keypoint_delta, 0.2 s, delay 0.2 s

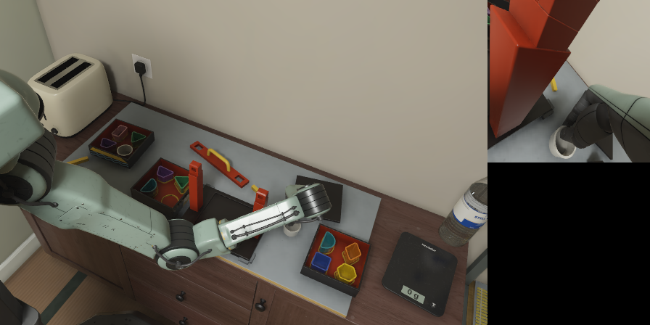R 209 955 686, 3 100 -4, 4 3 100, 0, tips 19 45 149, 22 64 151, 8 52 90, -13 48 80. Base. Camera 1798, 5 72 69, 100 -7 0

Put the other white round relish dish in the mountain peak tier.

R498487501t502514495i502489495m500500494r500500494 B500500500
